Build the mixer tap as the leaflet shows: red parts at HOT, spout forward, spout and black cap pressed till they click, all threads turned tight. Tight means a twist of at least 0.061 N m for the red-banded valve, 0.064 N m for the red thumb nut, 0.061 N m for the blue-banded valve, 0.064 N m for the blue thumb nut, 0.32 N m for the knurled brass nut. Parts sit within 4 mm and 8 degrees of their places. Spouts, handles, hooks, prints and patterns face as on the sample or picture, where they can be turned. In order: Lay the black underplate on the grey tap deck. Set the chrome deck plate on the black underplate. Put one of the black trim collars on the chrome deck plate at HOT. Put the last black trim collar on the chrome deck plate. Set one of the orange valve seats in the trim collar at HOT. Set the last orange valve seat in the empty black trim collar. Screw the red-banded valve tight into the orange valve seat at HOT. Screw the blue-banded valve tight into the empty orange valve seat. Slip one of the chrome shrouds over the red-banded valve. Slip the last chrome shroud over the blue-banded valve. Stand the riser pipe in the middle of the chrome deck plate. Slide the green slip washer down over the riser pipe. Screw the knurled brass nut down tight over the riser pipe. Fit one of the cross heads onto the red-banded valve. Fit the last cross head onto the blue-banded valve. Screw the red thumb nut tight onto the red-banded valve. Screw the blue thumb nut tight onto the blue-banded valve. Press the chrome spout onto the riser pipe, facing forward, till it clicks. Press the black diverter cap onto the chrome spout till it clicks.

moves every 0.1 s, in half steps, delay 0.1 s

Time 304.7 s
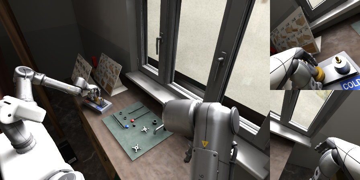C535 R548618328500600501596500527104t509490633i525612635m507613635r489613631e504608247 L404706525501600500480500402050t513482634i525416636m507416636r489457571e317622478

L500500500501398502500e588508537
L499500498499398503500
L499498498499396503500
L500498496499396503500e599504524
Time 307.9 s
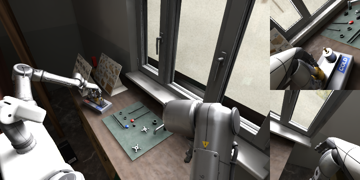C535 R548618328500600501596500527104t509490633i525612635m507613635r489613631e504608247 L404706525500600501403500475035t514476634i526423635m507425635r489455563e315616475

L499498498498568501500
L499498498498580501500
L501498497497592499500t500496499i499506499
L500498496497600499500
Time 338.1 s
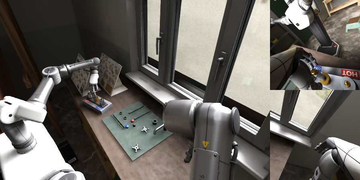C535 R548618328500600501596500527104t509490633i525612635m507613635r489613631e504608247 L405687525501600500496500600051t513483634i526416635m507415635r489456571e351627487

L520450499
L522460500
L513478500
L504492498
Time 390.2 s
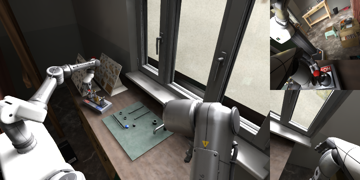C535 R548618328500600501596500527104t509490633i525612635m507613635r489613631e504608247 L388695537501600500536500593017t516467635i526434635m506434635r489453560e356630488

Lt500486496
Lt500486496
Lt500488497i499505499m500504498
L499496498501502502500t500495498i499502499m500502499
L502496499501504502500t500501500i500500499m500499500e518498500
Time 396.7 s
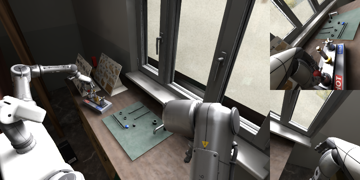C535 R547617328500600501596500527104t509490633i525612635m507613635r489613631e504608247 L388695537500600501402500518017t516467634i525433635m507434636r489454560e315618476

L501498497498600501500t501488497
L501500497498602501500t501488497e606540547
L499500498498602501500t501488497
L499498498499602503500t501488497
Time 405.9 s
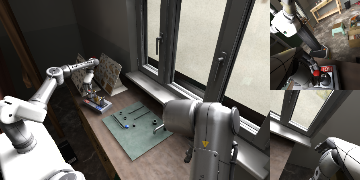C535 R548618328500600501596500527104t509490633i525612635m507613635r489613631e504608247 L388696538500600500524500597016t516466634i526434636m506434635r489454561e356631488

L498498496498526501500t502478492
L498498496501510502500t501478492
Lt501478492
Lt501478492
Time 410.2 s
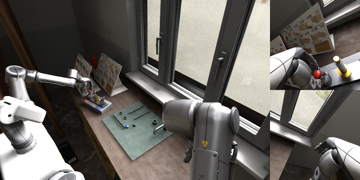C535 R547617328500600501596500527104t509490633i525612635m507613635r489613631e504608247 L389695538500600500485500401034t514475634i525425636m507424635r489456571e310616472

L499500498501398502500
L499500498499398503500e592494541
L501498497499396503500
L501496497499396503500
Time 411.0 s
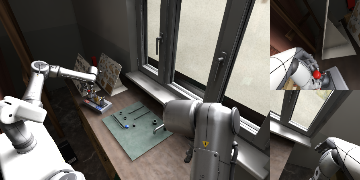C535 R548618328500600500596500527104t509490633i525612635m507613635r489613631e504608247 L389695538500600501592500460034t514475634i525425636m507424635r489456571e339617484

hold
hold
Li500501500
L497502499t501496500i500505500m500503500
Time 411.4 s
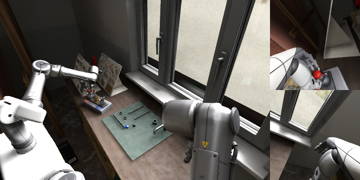C535 R548618328500600501596500527104t509490633i525612635m507613635r489613631e504608247 L389695538500600500592500460034t514475634i525425636m507424635r489456571e340616484

L496502497500502500500t501495500i500506500m500504500
L496500497500504500500i500506499m500504500
L496498497500506500500t501496500i500506499m500504500
L499498498500506500500t501497500i500505500m500504500
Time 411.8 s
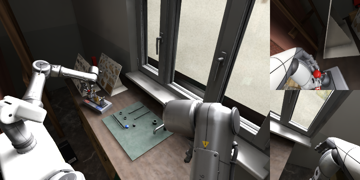C535 R548618328500600501596500527104t509490633i525612635m507613635r489613631e504608247 L389696537500600500591500458023t515470634i525432635m507429635r489456571e339616483

L499498498500508500500t501497500i500501500m500504500
L499498498500518500500t500501500i500498500m500504500
L499498498500530500500t500502500m500504500
L497498499499560498500t500497500i500503500m500501500
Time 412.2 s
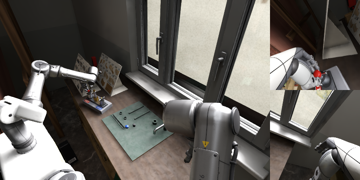C535 R548618328500600501596500527104t509490633i525612635m507613635r489613631e504608247 L389696537499600500586501449021t515469634i526431635m507432635r489456571e336616483

L498500501499590498500t501494499i500504499m500501499r500500498
L499500498501604497500i500504499r500500497e412498468
L499500498501606497500t501493498i499504499m500503498r500500497
L496498497499606498500t500493499r500500497
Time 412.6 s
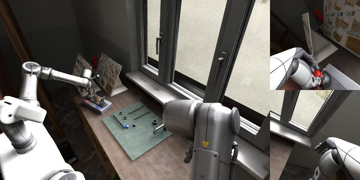C535 R547618328500600501596500527104t509490633i525612635m507613635r489613631e504608247 L389696537499600500526500404018t516468634i526434635m507432635r489456568e318616476

L497498499499606498500t500494499r500500497
L497498499501606497500r500500497
L496498497500604496500t500494498m500503499r500499497
L496498500498590496500
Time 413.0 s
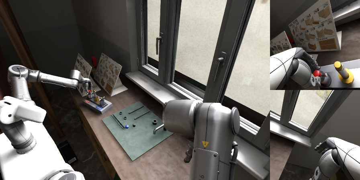C535 R547618328500600501596500527104t509490633i525612635m507613635r489613631e504608247 L389696537498600500458499409018t516468634i525433635m507433634r489456565e305616469

L498498501499574498500
L499498498499566498500
L499498498499566498500e521490512
L499498498500566500500t500494499i500506499m500501500r500499499
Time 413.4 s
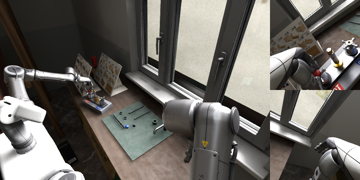C535 R548618328500600501596500527104t509490633i525612635m507613635r489613631e504608247 L388696537499600500413499451018t516467634i525432636m507433634r489455564e306615469

L501496497500566500500t500494499e529512521
L500498496500576500500t500494499
L498498496497592499500t500494498i499505498
L501498497497602499500t500494499
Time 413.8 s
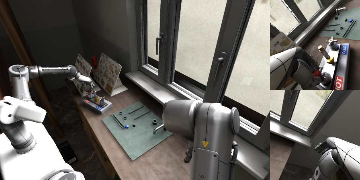C535 R547618328500600501596500527104t509490633i525612635m507613635r489613631e504608247 L388696537499600501400499497018t516467634i526433636m507433635r489454563e315619475

L501498497498606501500t500494499m500502500
L499498498498606501500t500493499
L499498498498606501500t500493498m500501500e620538543
L498500496499606503500t500493498
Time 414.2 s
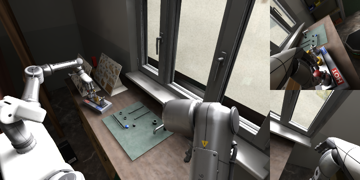C535 R547618328500600501596500527104t509490633i525612635m507613635r489613631e504608247 L389696538501600501427501569018t516468634i526433636m507434635r489454563e335627485

L498500496500606504500t500494498e617530524
L496500497500584504500t499494499
L498498496500542504500t499494499
Lt499494499
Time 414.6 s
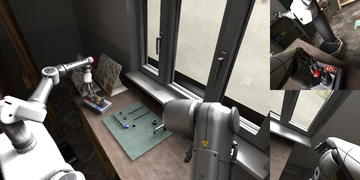C535 R548618328500600501596500527104t509490633i525612635m507613635r489613631e504608247 L389696537501600500486500599018t516468634i526433636m507434635r489454563e351631488

Lt499493498
Lt499493498
Lt499493498
Lt499493498
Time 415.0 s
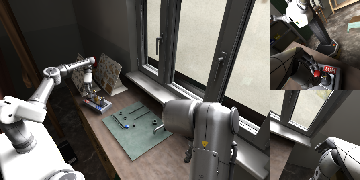C535 R547617328500600501596500527104t509490633i525612635m507613635r489613631e504608247 L389696537500600500487500599018t516468634i526433635m507434635r489454563e351631488

L496500497t499493498
Lt499493498
Lt499493498
L496498497t499493498
Lt499493499
L496500497500504500500t499491498i499506499
L496500497500518500500t500484495i498509497m500504498e523500502
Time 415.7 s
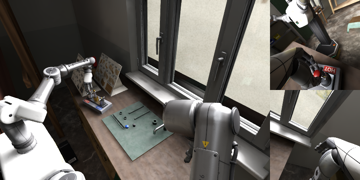C535 R548618328500600501596500527104t509490633i525612635m507613635r489613631e504608247 L388696537500600500489500599018t516468634i526434636m507434635r489454563e351631488

L496500497500534500500t501477492i498513496m500508497
L499500498500544500500t501477492r500499499
L499498498501546502500t501477492r500499498
L498498496501544502500t501477492
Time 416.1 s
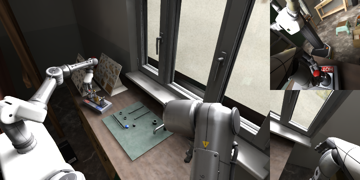C535 R548618328500600501596500527104t509490633i525612635m507613635r489613631e504608247 L388696537500600500516500599016t516467634i526434636m507434635r489454562e356631488

L498500496500542500500t501477492e518500500
L496500497500526500500t501478492i497513495
L498500496500510500500t501478492
Lt500478492
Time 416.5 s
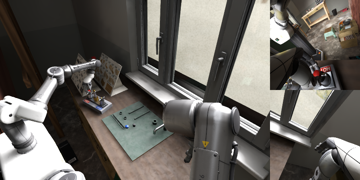C535 R548618328500600501596500527104t509490633i525612635m507613635r489613631e504608247 L388696537500600500535500594016t516467634i525435635m506434635r489453561e357631488

Lt500477493i498512496
Lt500483495i499509497m500506498
Lt500494498i500503499m500502499
Lt500500499i500499500m500499500
Lt500501500
Li499499500m500499500
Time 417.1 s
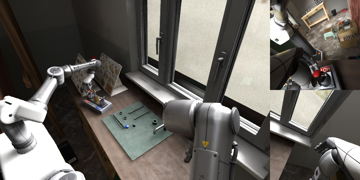C535 R548618328500600501596500527104t509490633i525612635m507613635r489613631e504608247 L388696537500600500536500593020t515469634i526433635m506433635r489453561e357631488

Lt500501500m500499500
Lt500502500i500497500m500497500
L499498498t499506500i500491500m500491500r500501503
Lt499506500m500492500r500502506
Lt499503500i500495500r500503507
Lr500502506
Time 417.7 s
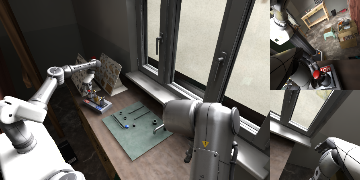C535 R548618328500600501596500527104t509490633i525612635m507613635r489613631e504608247 L388696537500600500536500593034t514475634i525425636m506425635r489455565e357631488

Lt500499500r500501504
Lr500500503
hold
hold
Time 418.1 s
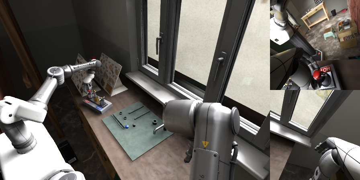C535 R548618328500600501596500527104t509490633i525612635m507613635r489613631e504608247 L388696537500600500536500593034t514475634i525424635m506424635r489457571e357631488

L497476499t500501500i500499500m501499500e514480497
L500450496e519454493
L510426488500498500500m500499500e522438487
L521416476500494500500e521432485
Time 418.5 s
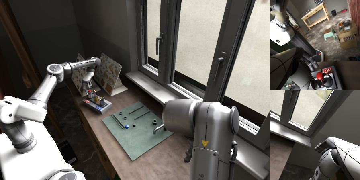C535 R548618328500600500596500527104t509490633i525612635m507613635r489613631e504608247 L390684536500600500535500594036t514475634i525423636m507423635r489457571e359622487

L538422463500488500500e513442485
L551440450500486500500e505456488
L562478440498484501500
L567512437498480501500
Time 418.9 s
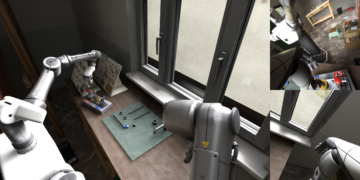C535 R548618328500600501596500527104t509490633i525612635m507613635r489613631e504608247 L402675525499600500524500597036t514475634i525423636m507423635r489457571e359611484

L571528436500480500500e508496498
L572532433499480498500e510496497
L571530431499480498500e513500500
L569532432499480498500e518502500
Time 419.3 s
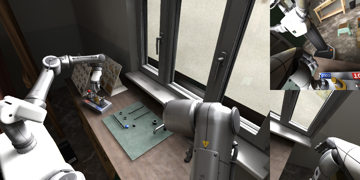C535 R548618328500600501596500527104t509490633i525612635m507613635r489613631e504608247 L416681513499600501511499599036t514475634i525423636m507423635r489457571e360609483

L571532431499480498500e522504500
L572532433499480498500e525508501
L571532436498480496500e521518505
L570534434498480496500e521524507
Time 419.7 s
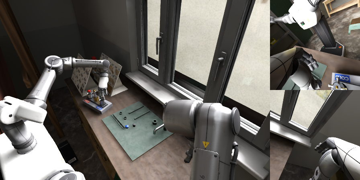C535 R548618328500600501596500527104t509490633i525612635m507613635r489613631e504608247 L432688498499600500496499600036t514475634i525423636m507423635r489457571e364610483

L570534434499480498500e522534509
L570532434501480497500e528528506
L572532433501480497500
L572532433499480498500e535528503
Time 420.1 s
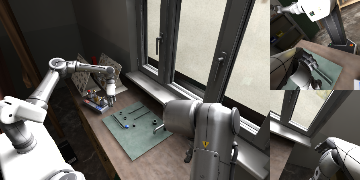C535 R548618328500600501596500527104t509490633i525612635m507613635r489613631e504608247 L447695484498600501481499598036t514475634i525423636m507423635r489457571e370614484

L572532433498480496500
L570534434498480496500
L570534434501480497500e552512492
L570532434501482497500e559510488
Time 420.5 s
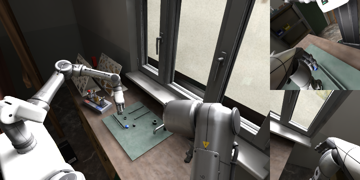C535 R548618328500600501596500527104t509490633i525612635m507613635r489613631e504608247 L463703470498600500467499594036t514475634i525423636m507423635r489457571e380618483

L569530437501482497500e560510486
L563530442499482498500e555514486
L542530459498488496500e538516490
L522530478500494496500
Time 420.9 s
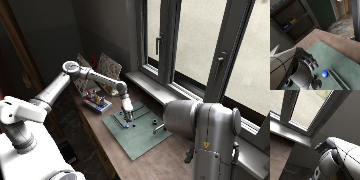C535 R548618328500600501596500527104t509490633i525612635m507613635r489613631e504608247 L476710457499600500455499590036t514475634i525423636m507423635r489457571e391620480

L507520492
L501506497499498498500
L497500499
hold
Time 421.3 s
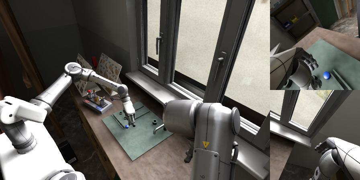C535 R548618328500600501596500527104t509490633i525612635m507613635r489613631e504608247 L477712457499600500454500589036t514475634i525423636m507423635r489457571e392621480

hold
hold
L498498501
hold
L498498501
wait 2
L484510495
L472522489
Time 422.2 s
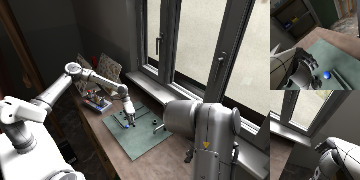C535 R548618328500600501596500527104t509490633i525612635m507613635r489613631e504608247 L477712457500600500454500589036t514475634i525423636m507423635r489457571e391622481

L475528490
L481530494
L489530496e507516501
L495526498e511514499
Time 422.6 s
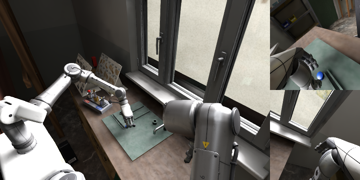C535 R548618328500600501596500527104t509490633i525612635m507613635r489613631e504608247 L472720455500600500454500589036t514475634i525423636m507423635r489457571e390624482

L497514499
L498504501502500499500
hold
hold
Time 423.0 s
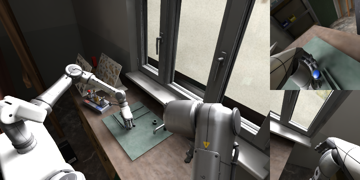C535 R548618328500600501596500527104t509490633i525612635m507613635r489613631e504608247 L473722455500600500454500589036t514475634i525423636m507423635r489457571e391625482

Lt500499500i500502500m500501500
L497498499t501495500i500505500m500504500
Li500505500
Li500505500m500504500
Lt500497500i500505500m500504500
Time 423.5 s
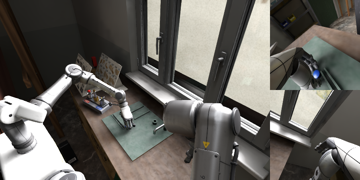C535 R548618328500600501596500527104t509490633i525612635m507613635r489613631e504608247 L473722455500600500454500589027t515471634i525428636m506426635r489457571e391625482

Lt500497500i500505500m500504500
Lt501497500i500506500m500504500
Lt501497500i500506500m500504500
Lt500501500i500500499m500504500
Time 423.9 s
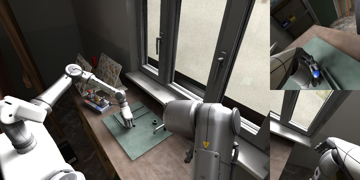C535 R548618328500600501596500527104t509490633i525612635m507613635r489613631e504608247 L473722455500600500454500589020t515469634i526433636m506431635r489457571e391625482

Lm500505500
Lt500499500i500502499m501500500
Lt501493499i500505500m500500499
Lt501489497i499507499m500502498r500500497
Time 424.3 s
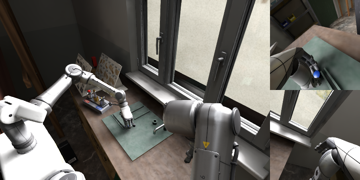C535 R548618328500600501596500527104t509490633i525612635m507613635r489613631e504608247 L473722455500600500454500589020t515470634i526434635m507433635r489457571e391625482

Lt501491498i499505499
Lt501491498r500500497
Lt501492498i499505498r500500497
Lt501492498r500500497
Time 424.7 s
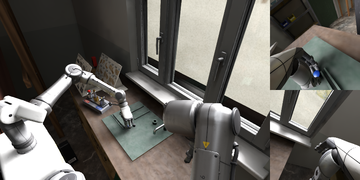C535 R548618328500600501596500527104t509490633i525612635m507613635r489613631e504608247 L473722455500600500454500589018t515469634i526435636m507433635r489457567e391625482

Lt501492498r500500497
Lt501492498r500499497
L497496499
L497488499
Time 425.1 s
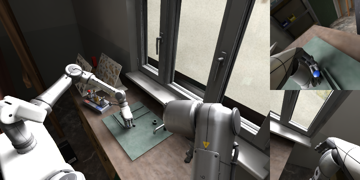C535 R548618328500600501596500527104t509490633i525612635m507613635r489613631e504608247 L472722455500600500454500589018t515469634i526435635m507433635r489456564e391625482

L496476502t501492498r500499498
L486468512500494500500
L474464524500486500500
L459462543500476500500t501492498r500499499e448468508
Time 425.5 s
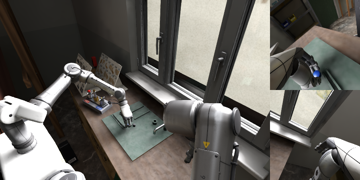C535 R548618328499600501596500527104t509490633i525612635m507613635r489613631e504608247 L470716458500600501450499587018t515468634i526435635m507433635r489455562e386620482

L447462555500468500500e436462507
L441462561500464500500t501491498i499506498e427462505
L442462563500464500500t501490498i499507498m500503499e427464501
L444462562500466500500t501489497m500504499e429466497
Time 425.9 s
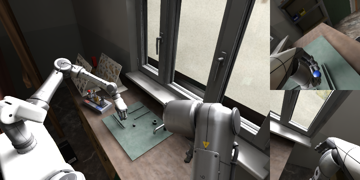C535 R548618328500600501596500527104t509490633i525612635m507613635r489613631e504608247 L460709469500600500432500573018t515468634i526435635m507433635r489454561e369611483

L443462560500466500500t501489497e430468495
L441464561500464500500t501489497i498507498e433470491
L442464563500464500500t501489498r500499499e436472487
L442462563501466502500e432484489
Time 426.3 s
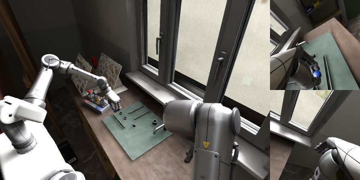C535 R548618328500600501596500527104t509490633i525612635m507613635r489613631e504608247 L446700484500600500413500549017t516468634i526435636m507433635r489454561e353604481

L443462560501466502500e432490489
L443462560500464500500e437486485
L443462560500464500500
L443462560501466502500e440498483
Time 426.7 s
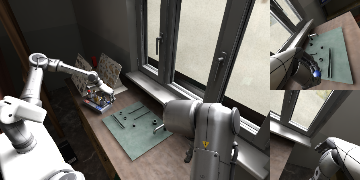C535 R548618328500600501596500527104t509490633i525612635m507613635r489613631e504608247 L434692498500600500403500524017t515468635i526435636m507433635r489453560e338601478

L443466560501466502500
L445476559500466500500
L451490554500470500500e460510491
L468514534501480502500e479514499
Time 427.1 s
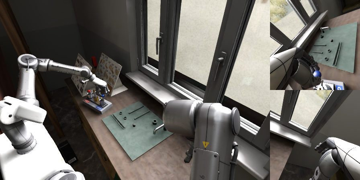C535 R548618328500600501596500527104t509490633i525612635m507613635r489613631e504608247 L423687509500600499400500502017t515468635i526435636m507433635r489453560e326603475

L487532513
L496524502503498501500
hold
hold
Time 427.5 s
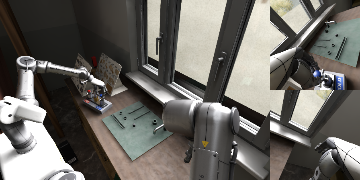C535 R548618328500600501596500527104t509490633i525612635m507613635r489613631e504608247 L420691513499600500400499495017t515468635i526435636m507433635r489453560e325604475

hold
hold
hold
hold
